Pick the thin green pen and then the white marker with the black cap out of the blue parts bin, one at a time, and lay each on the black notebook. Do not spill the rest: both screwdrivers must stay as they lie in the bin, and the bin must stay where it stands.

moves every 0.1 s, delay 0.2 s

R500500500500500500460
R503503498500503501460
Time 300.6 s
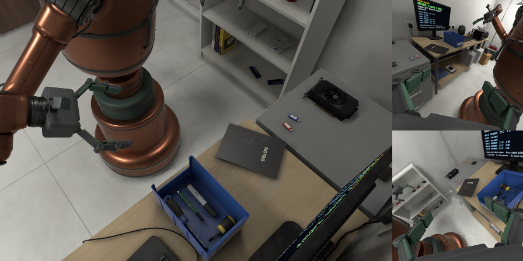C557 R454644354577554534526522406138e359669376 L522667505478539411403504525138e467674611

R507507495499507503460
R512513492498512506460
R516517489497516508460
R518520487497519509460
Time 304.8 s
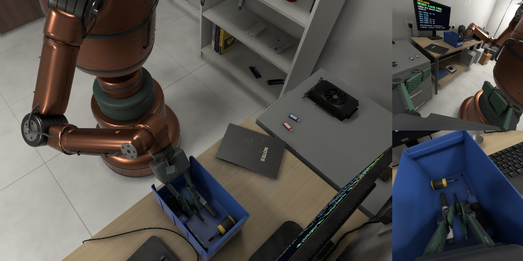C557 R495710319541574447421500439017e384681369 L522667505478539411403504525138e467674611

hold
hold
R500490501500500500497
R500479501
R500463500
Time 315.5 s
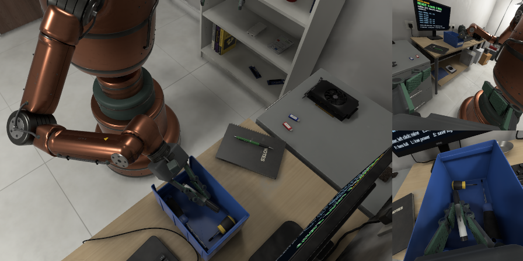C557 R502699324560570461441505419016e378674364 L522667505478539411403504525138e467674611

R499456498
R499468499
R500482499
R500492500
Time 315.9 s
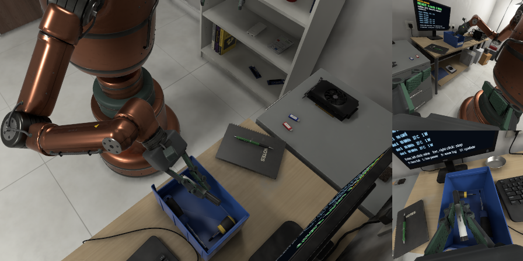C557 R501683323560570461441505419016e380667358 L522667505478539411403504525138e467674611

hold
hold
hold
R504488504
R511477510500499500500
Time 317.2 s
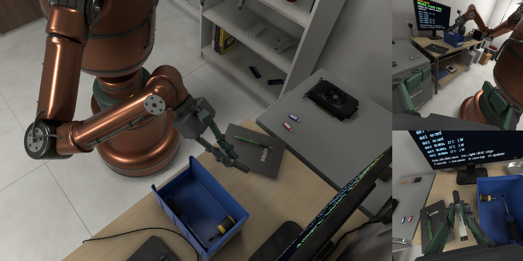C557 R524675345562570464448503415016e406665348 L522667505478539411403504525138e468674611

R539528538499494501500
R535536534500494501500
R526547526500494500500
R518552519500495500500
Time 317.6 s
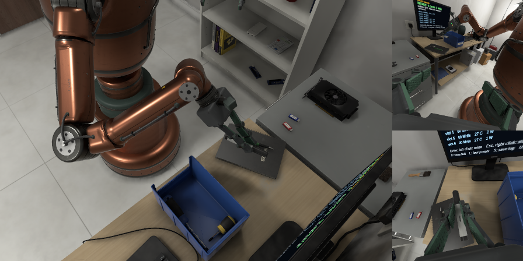C557 R539684359563570467454501411016e421669350 L522667505478539411403504525138e468674611

R509550511499496500500
R503541505
R500531501
R499523499
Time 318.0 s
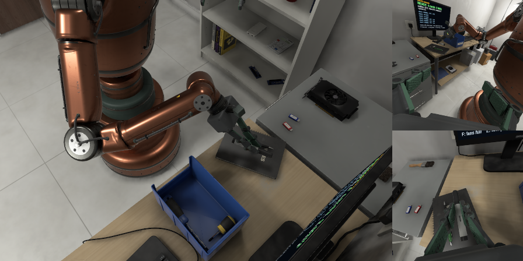C557 R544701365565570470458500409016e421676356 L522667505478539411403504525138e468674611

R499514500
hold
hold
R500500500
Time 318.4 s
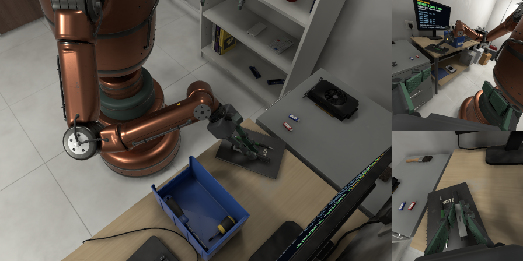C557 R544708365565570470458500409016e419678357 L522667505478539411403504525138e467674611

hold
R500500500500499500520
hold
hold
hold
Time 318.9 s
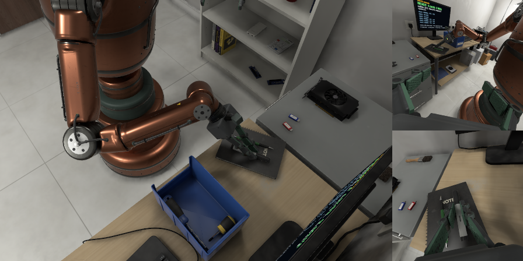C557 R544708365565570470459500409021e419678357 L522667505478539411403504525138e467674611

hold
hold
R500498500
R500489500
R499477500500500500530
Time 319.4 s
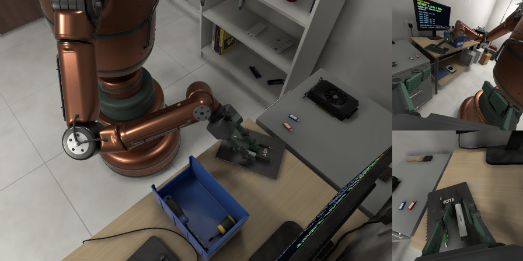C557 R544708365565570471459500409036e419678357 L522667505478539411403504525138e467674611

R495464502
R490456505500500499540
R484451509499501497540
R478450512498501494538
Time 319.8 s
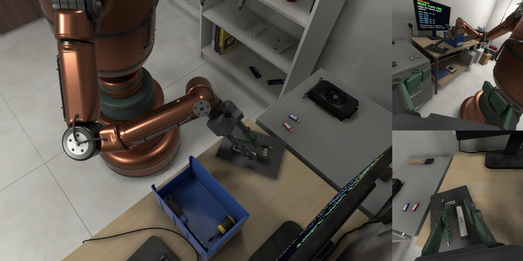C557 R543699365565570471459500409048e420674354 L522667505478539411403504525138e467674611

R473452514496500492500
R471456514496500491500
R475464513496500492500
R481474510497500494500
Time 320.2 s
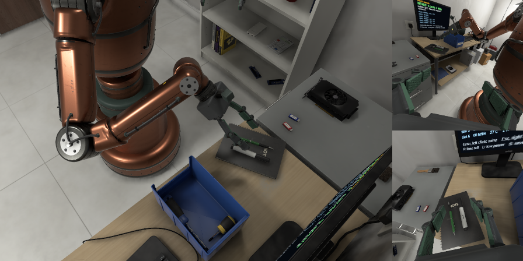C557 R535681369570564468459500409083e415671351 L522667505478539411403504525138e467674611

R489485506
hold
R499498500
hold
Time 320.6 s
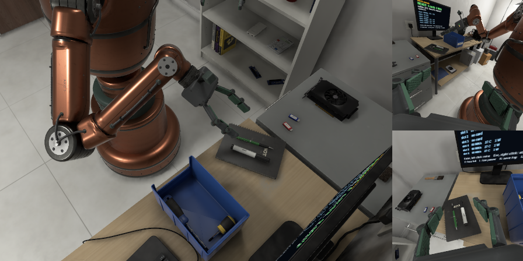C557 R528673372574558467459500409090e412670351 L522667505478539411403504525138e467674611

hold
hold
hold
hold
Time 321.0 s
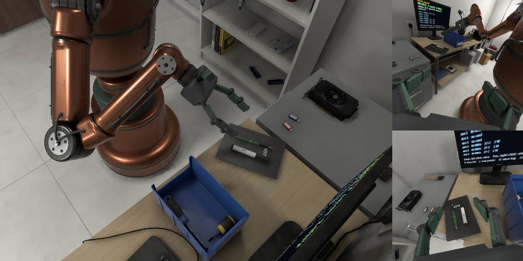C557 R528672372574558466459500409090e412670351 L522667505478539411403504525138e467674611

hold
hold
hold
hold
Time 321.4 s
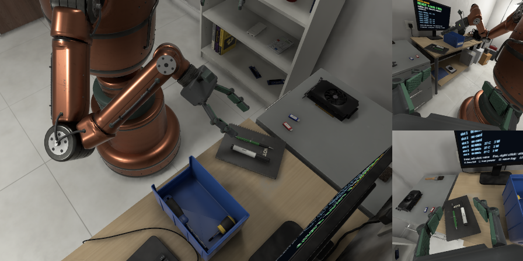C557 R528672372574558466459500409090e412670351 L522667505478539411403504525138e467674611

done
